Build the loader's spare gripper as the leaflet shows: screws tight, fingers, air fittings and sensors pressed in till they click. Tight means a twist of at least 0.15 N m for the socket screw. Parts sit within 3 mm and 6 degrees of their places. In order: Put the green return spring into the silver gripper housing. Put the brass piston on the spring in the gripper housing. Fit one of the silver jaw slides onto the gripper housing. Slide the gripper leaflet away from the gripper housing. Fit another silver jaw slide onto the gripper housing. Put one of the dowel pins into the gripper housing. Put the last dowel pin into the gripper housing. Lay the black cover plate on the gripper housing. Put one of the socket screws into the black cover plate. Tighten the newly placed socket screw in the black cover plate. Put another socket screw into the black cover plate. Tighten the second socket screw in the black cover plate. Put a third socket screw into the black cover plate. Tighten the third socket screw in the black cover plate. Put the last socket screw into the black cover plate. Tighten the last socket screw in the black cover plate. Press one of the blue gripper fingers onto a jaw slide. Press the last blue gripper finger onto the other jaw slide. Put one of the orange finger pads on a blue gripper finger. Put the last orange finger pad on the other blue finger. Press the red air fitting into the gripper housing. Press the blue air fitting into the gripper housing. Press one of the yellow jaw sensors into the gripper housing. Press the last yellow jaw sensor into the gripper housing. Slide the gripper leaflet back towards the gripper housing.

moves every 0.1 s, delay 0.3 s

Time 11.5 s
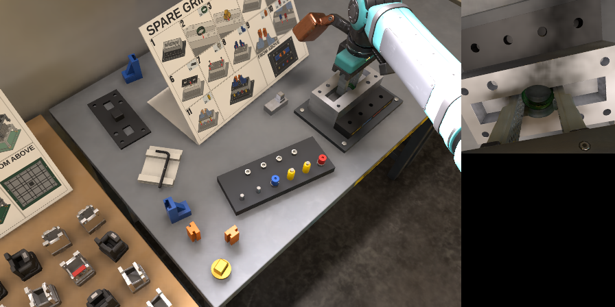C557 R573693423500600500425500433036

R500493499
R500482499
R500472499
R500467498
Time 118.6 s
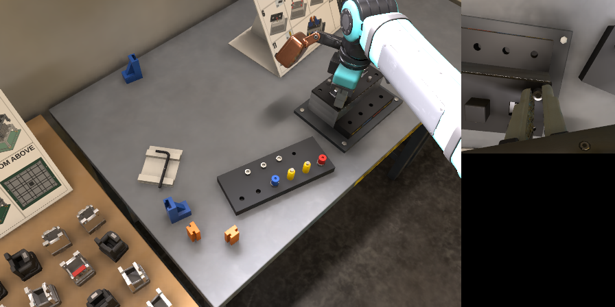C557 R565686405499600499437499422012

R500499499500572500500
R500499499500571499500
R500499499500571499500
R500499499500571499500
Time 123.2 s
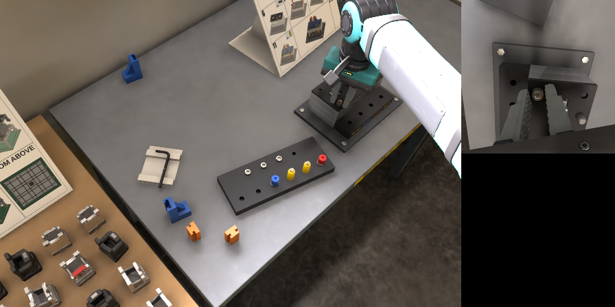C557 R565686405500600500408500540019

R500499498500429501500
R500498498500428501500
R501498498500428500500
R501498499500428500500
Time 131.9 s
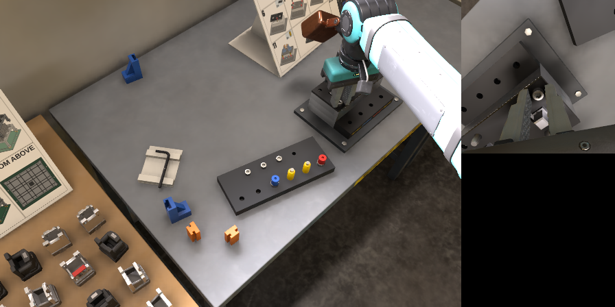C557 R565686405500600499410499455019

hold
hold
hold
R500498499500510500481
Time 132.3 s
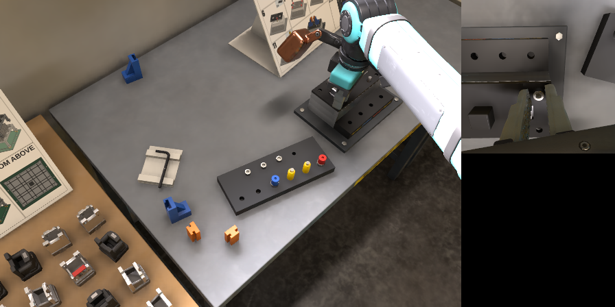C557 R565686405500600499444499417019

R500498499500521500500
R500498499500541500500
R500498499501557500500
R500498499501568500500
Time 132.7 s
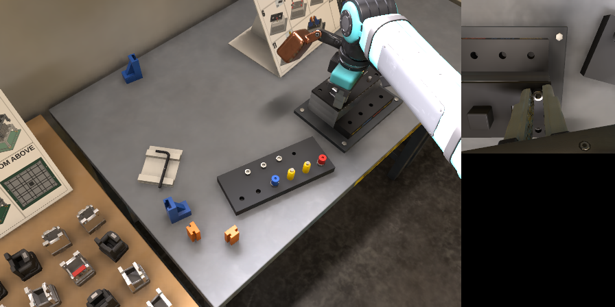C557 R565686405500600499440499420012

R500498499501572500500
R500498499501572500500
R500498499501570500500
R500498499500558500500
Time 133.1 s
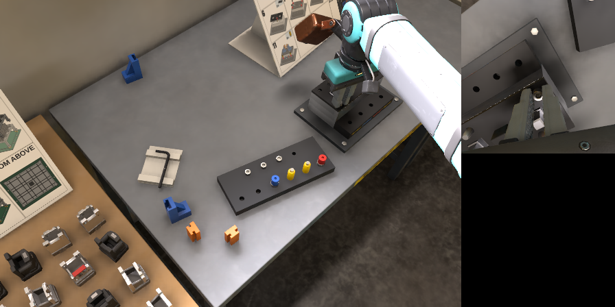C557 R565686405499600499402499480012

R500498499500544500500
R500498499500533499500
R501498499500528499500
R501498499500526499500
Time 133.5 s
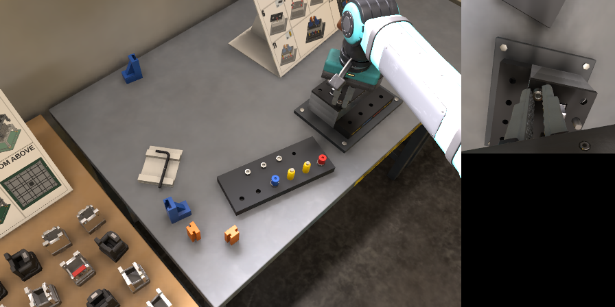C557 R565686405499600500410499544012

R501498499500526500500
R501498499500526500500
R501498499500526500500
R501498499500526500500
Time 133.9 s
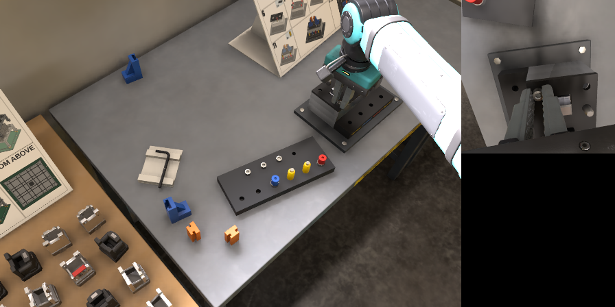C557 R565686405499600500429499571012

R501498499500526500500
R501498499500526499500
R500498499500526499500
R500498499500521499500
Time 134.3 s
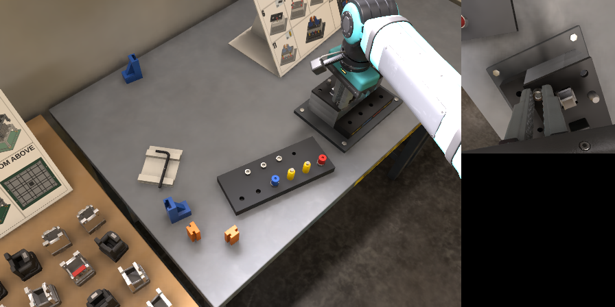C557 R565686405499600500456499590012

R500498499500515500500
R500498499500511500500
R500498499500509500500
R500498499501509500500
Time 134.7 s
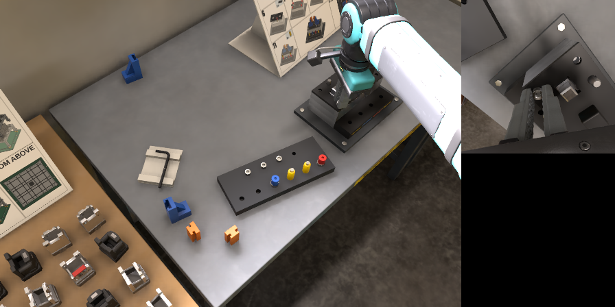C557 R565686405500600500481500598012

R500498499501509500500
R500498499501514500500
R500498499500519500500
R500498499500524501500
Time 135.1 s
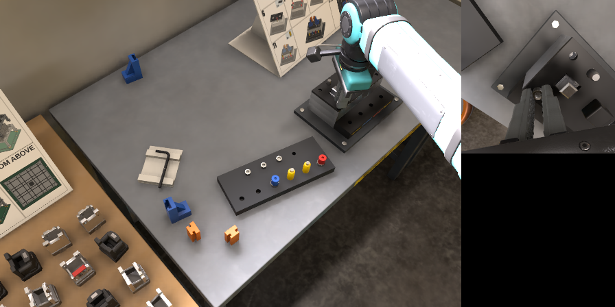C557 R565686405500600501491499600011

R500498499500526501500
R500498499500527500500
R500498499500526500500
R500498499500521500500
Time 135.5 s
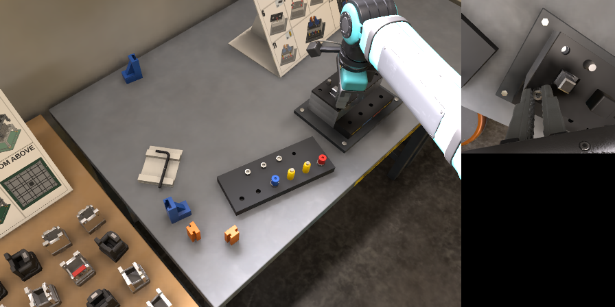C557 R565686405500600501515499599011

R500498499501516500500
R500498499500496500500
hold
hold
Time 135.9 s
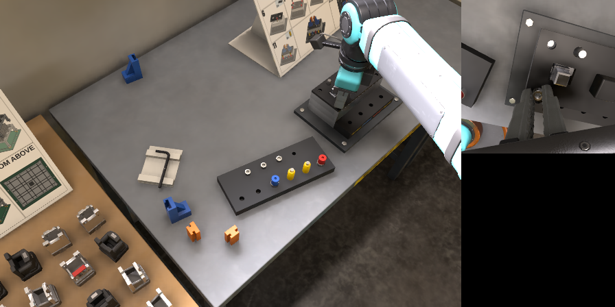C557 R565686405500600500539500592011

hold
hold
R501498498501500500511
hold
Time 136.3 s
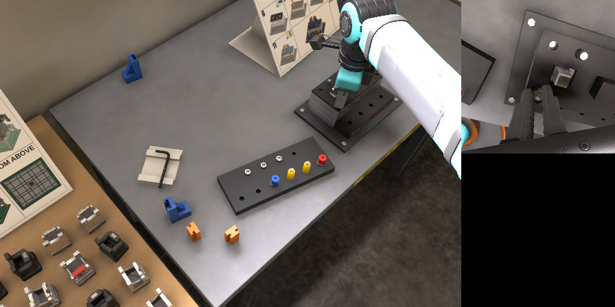C557 R565686405500600500532500595011

hold
R500499499
R500496499
R500487499
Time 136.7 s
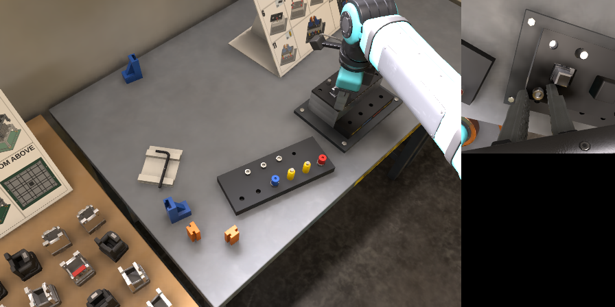C557 R565686405500600501532499595022

R500479498
R498475497500497500500
R494478494500491500500
R487483488500480500500
R480488482500470500500
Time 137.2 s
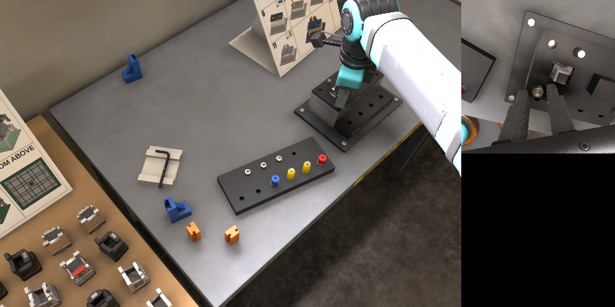C557 R565682405500600501532499595022

R473492476500460500500
R469494473500454500500
R467496472500451500500
R467496471500451500500
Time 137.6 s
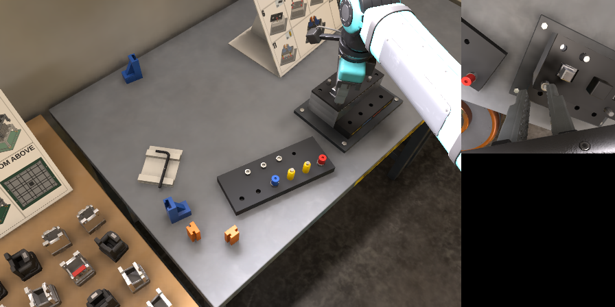C557 R560677402500600501509499600022

R467498471500451500500
R467500471500451500500
R466502471500450501500
R467505471500450501500
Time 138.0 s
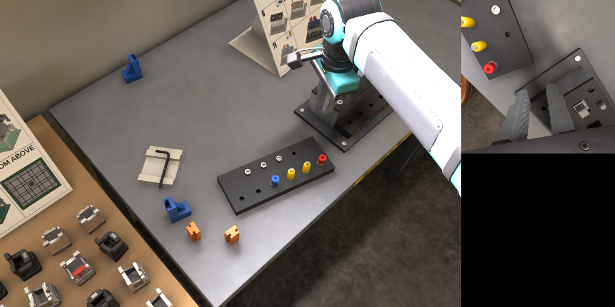C557 R550676393500600500456500590022

R468510472500451501500
R470516474500455501500
R474524477500462501500
R480529482500471500500
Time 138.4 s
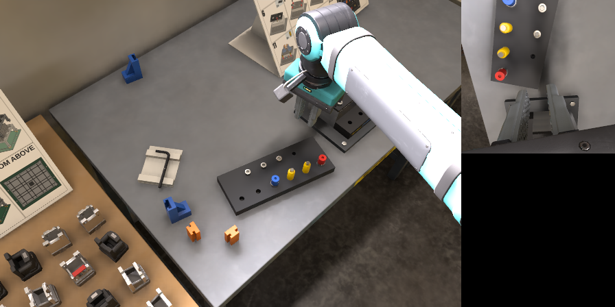C557 R540677385500600500418500557022

R488529488500482500500
R494523494500491500500
R498514497500497501500
hold
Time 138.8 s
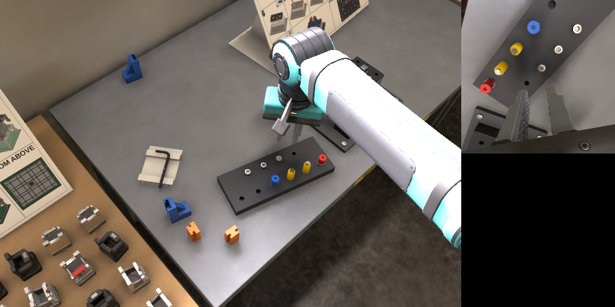C557 R531684378500600500401500514022

hold
hold
R500506499500500500504
R500513499
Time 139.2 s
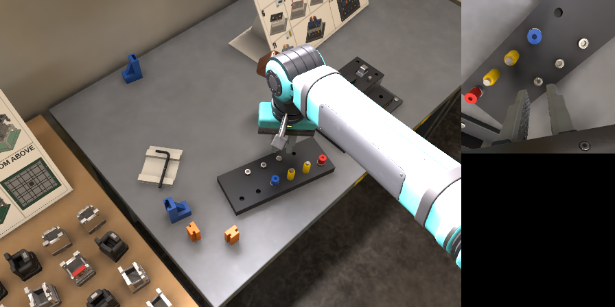C557 R530691376500600500400500506022

R500521499
R500524499
R500521499
R500517499
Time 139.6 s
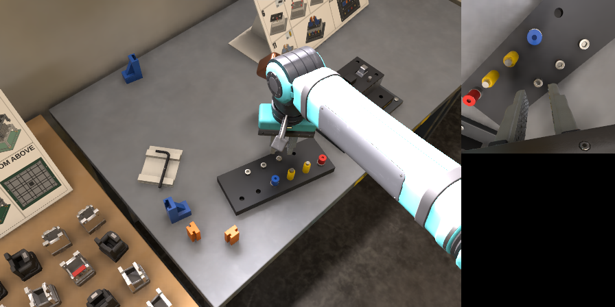C557 R530692376499600500400499506026

R500509499
R501504499
hold
hold
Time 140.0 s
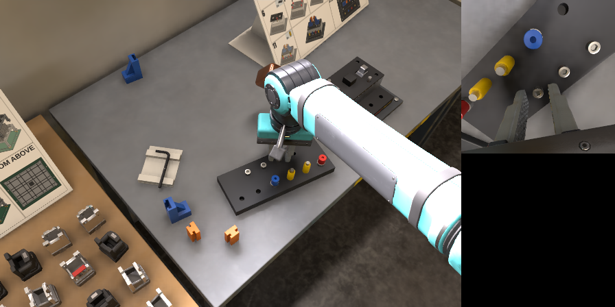C557 R529700376499600500400499506026

R500499499
hold
R500499499500500500474
hold
hold
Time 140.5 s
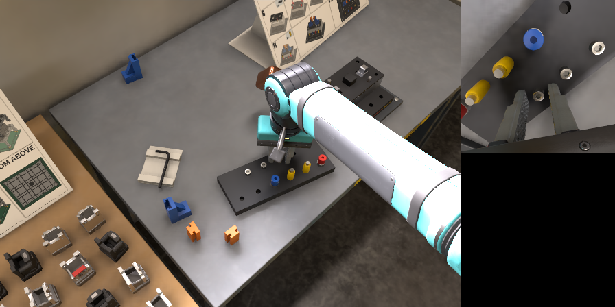C557 R530701376499600500400499506026

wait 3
R500492498
R500482498
R501467499500499500500
R502453501500497500500
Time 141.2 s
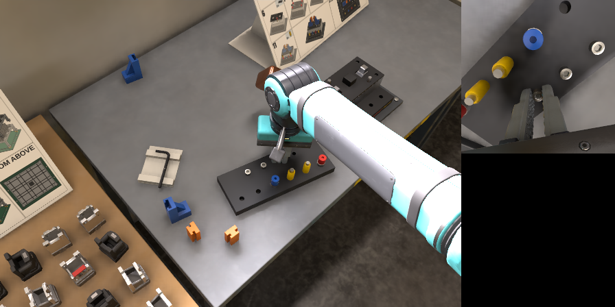C557 R530701377499600500400499506012

R507447505500490500500
R515450511500479500500
R523459518500468500500
R530468524500458500500
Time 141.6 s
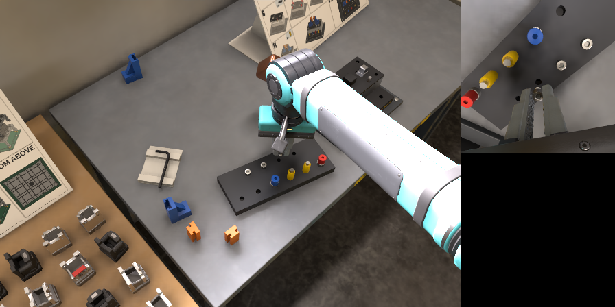C557 R530691377499600500400499504012

R533477527500453500500
R536483528500450500500
R536488529500449500500
R536491529500449500500
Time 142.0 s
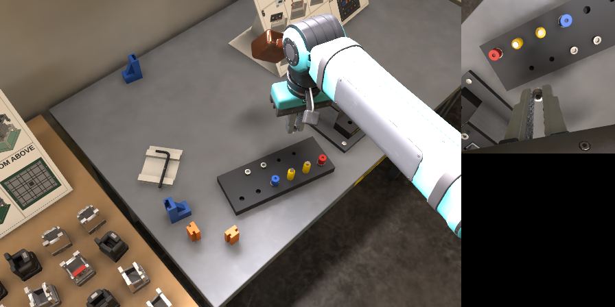C557 R538677384499600500408499461012

R536493529501449500500
R536495528501449500500
R536497529500449500500
R536498529500449499500
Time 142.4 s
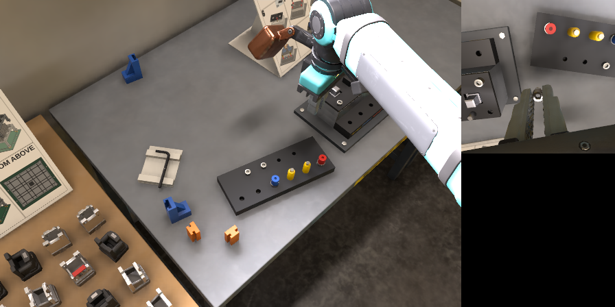C557 R549674393499600499438499421012

R536499529500450499500
R536499528500449500500
R536499528500449500500
R536500529500449500500
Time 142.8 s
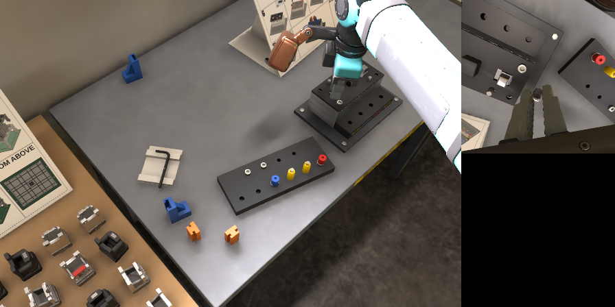C557 R560674403500600499492499400012

R535501529500449499500
R536502529500450499500
R535503528500450499500
R536505528501450500500
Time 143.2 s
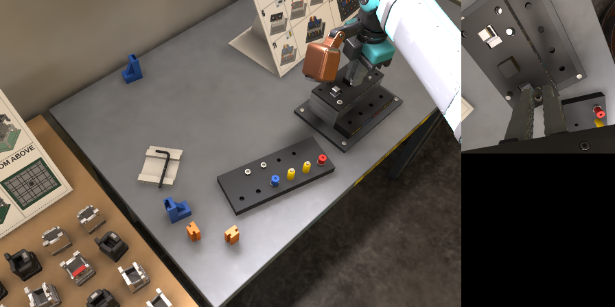C557 R573674414500600499554500416012

R533508527501453500500
R529512524501458500500
R522514517500469499500
R514516510500480499500
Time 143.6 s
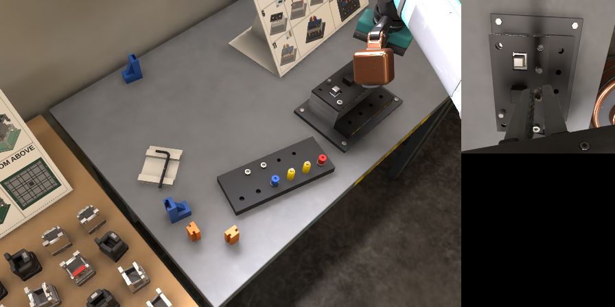C557 R585676424500600499591500459012

R507513504
hold
hold
hold
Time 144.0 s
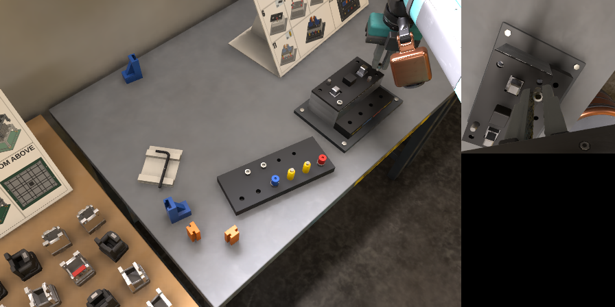C557 R591681429500600499599500486012

hold
R500500498
R501502498
R501503498500499500500
R501504498
R500504499
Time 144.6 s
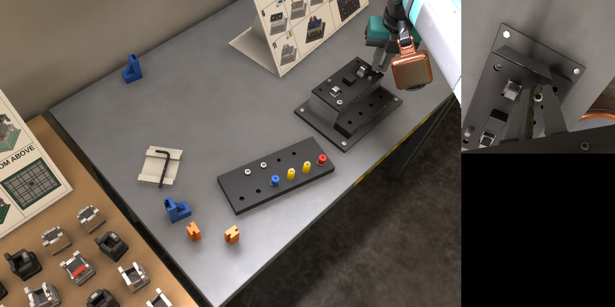C557 R591682429501600499599499487012

R500505499
R500504499
R500504499
R501503499
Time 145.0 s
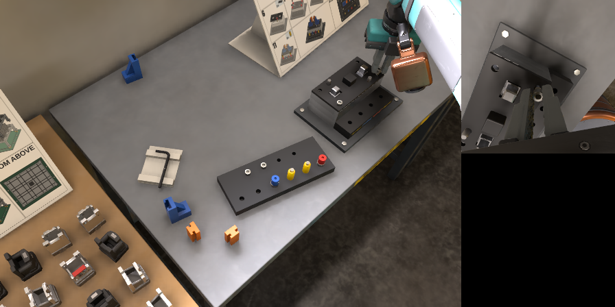C557 R591684429501600499599499488012

hold
hold
R500501499500510500500
R500501499500522500500
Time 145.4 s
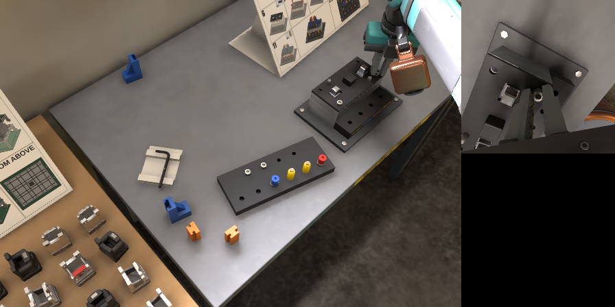C557 R591686429501600499599499488012

R500501499500541500500
R500501499501556500500
R500501499501566500500
R500501499500571500500
R500501499500572500500
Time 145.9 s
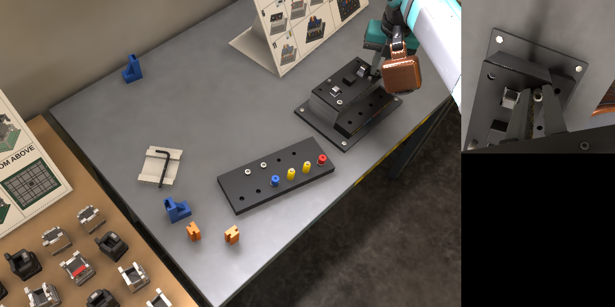C557 R591686429501600499595499468012

R500501498500572500500
R500501498501572500500
R500501498501572500500
R500501499501572500500
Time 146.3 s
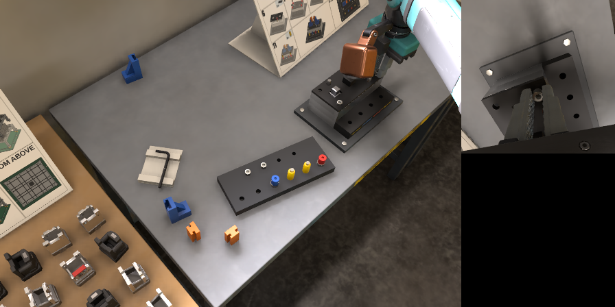C557 R591686429501600499546499411012

R500501499501572500500
R500501499501572500500
R500501499501572500500
R500501499501572500500
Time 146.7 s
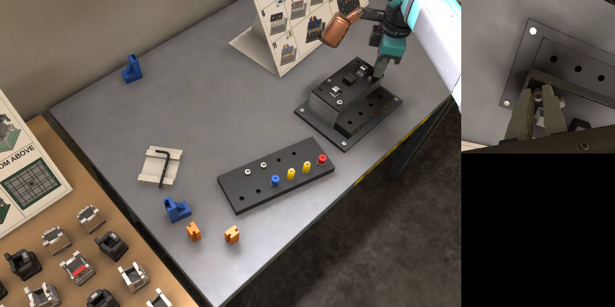C557 R591686429500600499467499406012

R500501499500572500500
R500501499500572500500
R500501498500572500500
R500501498500572499500
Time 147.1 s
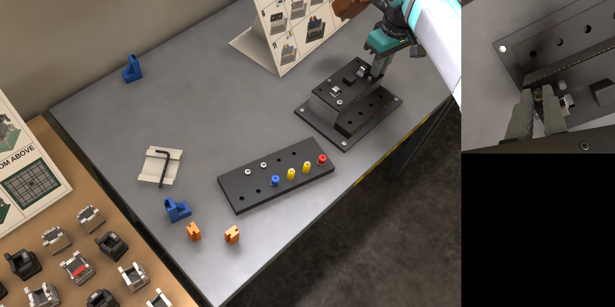C557 R591686429499600500405499469012

R500501499500572499500
R500501499500572499500
R500501499500572500500
R500501499500572500500
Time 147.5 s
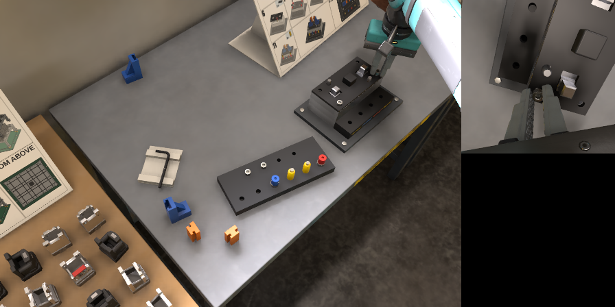C557 R591686429499600500408499539012

R500501499500572500500
R500501499500572500500
R500501499500572500500
R500501499499573500500
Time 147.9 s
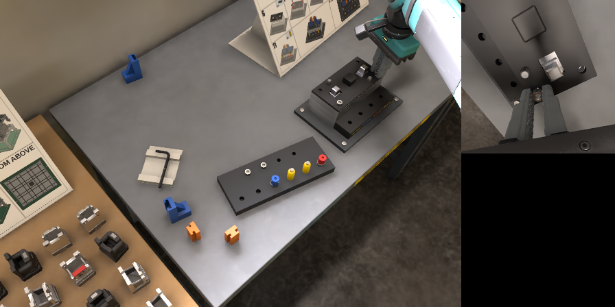C557 R591686429499600501465499594012

R500501499499573500500
R500501499499572500500
R500501499500568500500
R500501499500549500500
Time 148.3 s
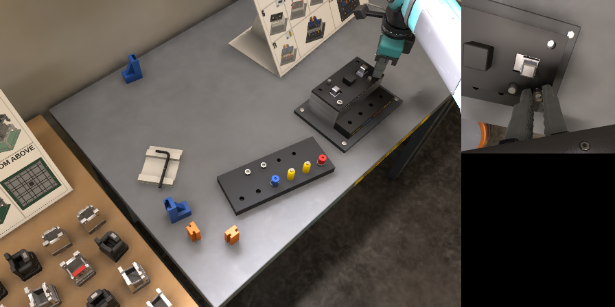C557 R591686429500600501544499590012

R500501499500528500500
hold
hold
hold
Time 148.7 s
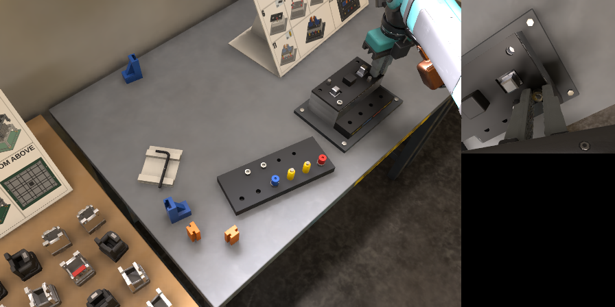C557 R591686429501600500595499530012

hold
R500498499
hold
hold
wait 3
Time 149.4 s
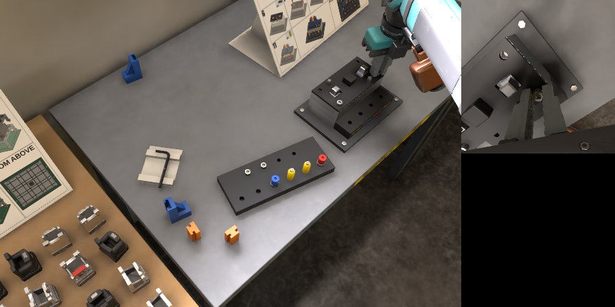C557 R591686429501600500597499526012

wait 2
R500500499500490500510
R500501499500478500507
R500501499500459500500
R500499498500444501500
R501498498500434501500
R501498498500430500500
R500498499501429500500
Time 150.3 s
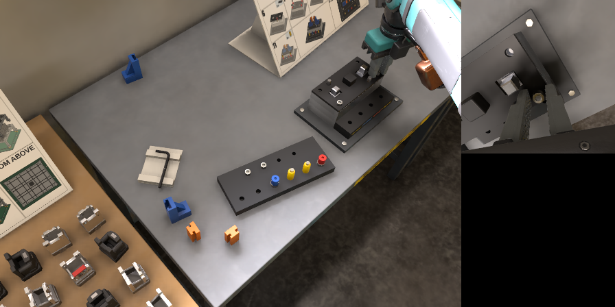C557 R591687429501600500590499544019

R500498499501428500500
R500498499501428500500
R500498498501428500500
R500498498501429500500
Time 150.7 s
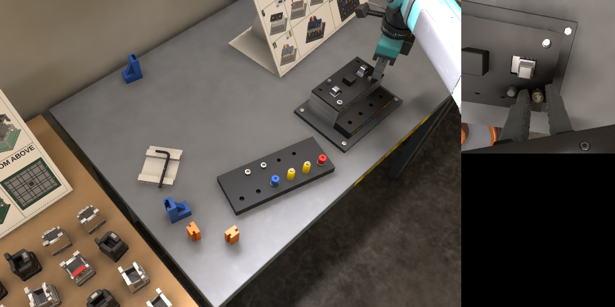C557 R591687429500600500533500594019

R500497498500429500500
R500498499500429500500
R500498499500428500500
R500498499500428501500
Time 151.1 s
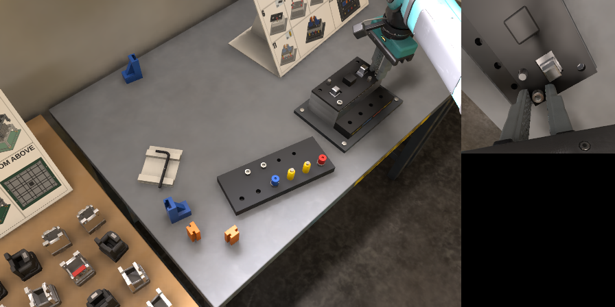C557 R591686429500600500454500589019

R501497498500428501500
R501498498500429501500
R500498499501429501500
R500498499501429501500
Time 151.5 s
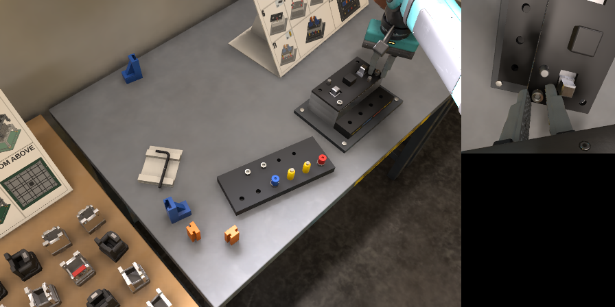C557 R591686429500600500404500527019

R500498499500428501500
R501498498500428500500
R501498499500428500500
R500498499500428500500
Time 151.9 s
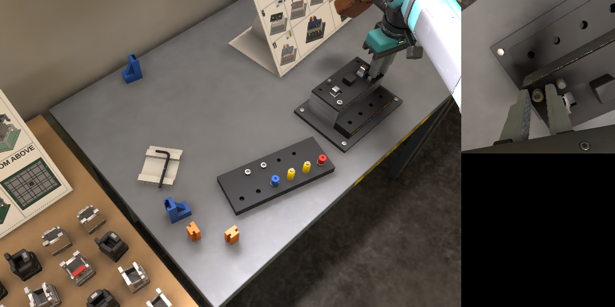C557 R591686429500600500420500440019

R500498499500429500500
R500498499499429500500
R500498498499429500500
R500498498499428500500
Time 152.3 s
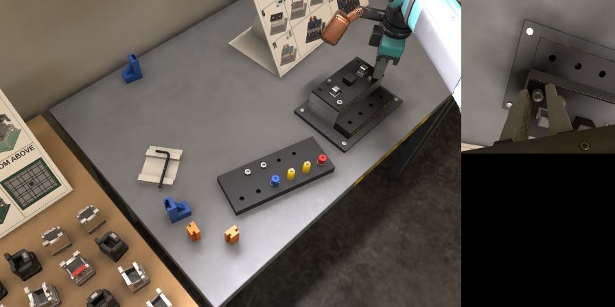C557 R591686429500600500490500400019

R500498499500428500500
R501497499500428500500
R501498499500432500500
R501498499500451500500
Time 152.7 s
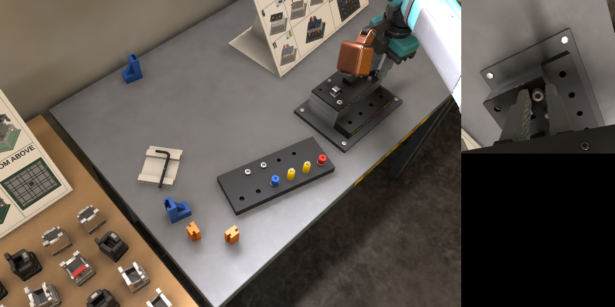C557 R591686429500600499558499418019

hold
hold
hold
hold
